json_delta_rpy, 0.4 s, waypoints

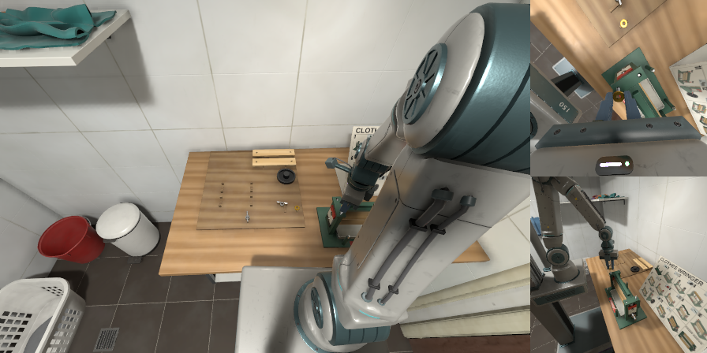R 345 -92 991, 0 1 -100, 88 -47 0, 21. Base. Camera -1 152 1567, 62 1 -78, 2 -100 0

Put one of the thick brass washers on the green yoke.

{"arm": {"position": {"x": -1.9, "y": -1.0, "z": -8.1}, "rotation": {"roll": -0.1, "pitch": 0.1, "yaw": 0.0}, "grip": 0.00}}
